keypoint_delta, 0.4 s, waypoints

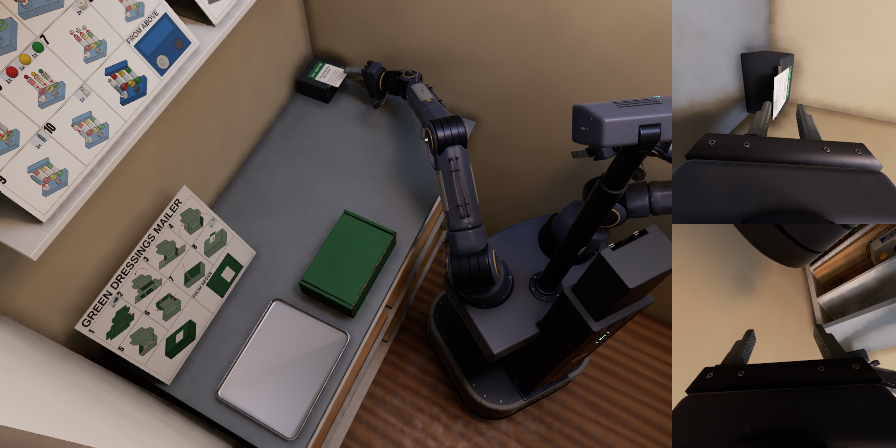R 567 1206 867, -24 82 52, -90 0 -43, 84. L -74 1265 1234, -82 26 50, -23 -97 13, 36. Base. Camera 1364, -8 87 48, 100 9 0

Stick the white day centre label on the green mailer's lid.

L477521513500500501500500501 B500500500
